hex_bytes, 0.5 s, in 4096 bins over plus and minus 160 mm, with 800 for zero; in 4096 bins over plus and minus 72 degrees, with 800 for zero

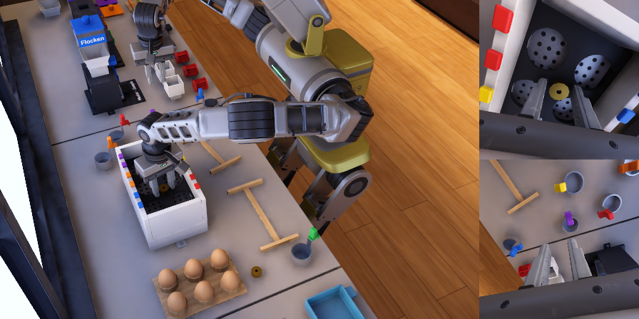R -243 848 1164, -2 100 6, -94 0 -33, 26. L -199 959 840, 0 100 1, -80 0 -60, 36. Base. Camera 1070, 0 71 70, 100 0 0

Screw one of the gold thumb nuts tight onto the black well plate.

800800800800800800C4480580180180480393CFFF800800800
